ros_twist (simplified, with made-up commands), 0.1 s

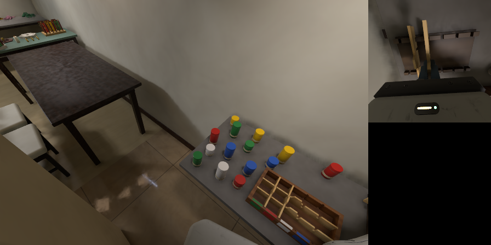R 514 -525 73, 0 -1 -100, -96 27 0, 5. Base. Camera -3 184 773, 64 30 -71, 42 -91 0

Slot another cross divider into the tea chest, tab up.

twist: {linear: {x: -0.004, y: 0.032, z: 0.060}, angular: {x: 0.00, y: 0.00, z: 0.09}}
gripper: {position: 0.000}
cmd_vel: {linear: {x: 0.000, y: 0.000}, angular: {z: 0.00}}
